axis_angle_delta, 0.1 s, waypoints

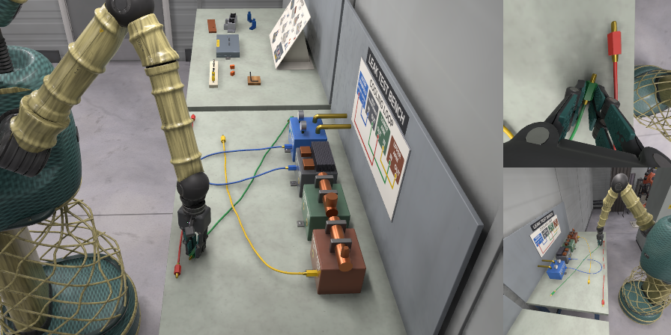R 491 -472 870, -4 -4 -100, -78 63 0, 17. Base. Camera 336 -1465 1938, 25 75 -61, 95 -30 1

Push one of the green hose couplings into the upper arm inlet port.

position: 1.8 -0.5 4.4; rotation: 0.01 0.00 1.00 9.4; gripper: 0.0
base: 0.0 0.0 0.0
